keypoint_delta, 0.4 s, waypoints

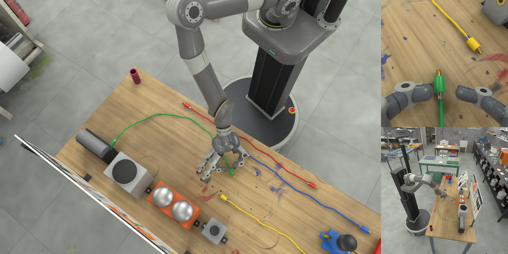R 82 1270 326, 13 74 -66, -95 -11 -30, 29, tips 0 -27 158, 30 125 157, 0 25 160, -30 125 157. Base. Camera 1297, -6 92 38, 100 7 0

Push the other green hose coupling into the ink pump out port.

R501520499495499498504500501t500500500i500501499m500500500r500501500 B500500500
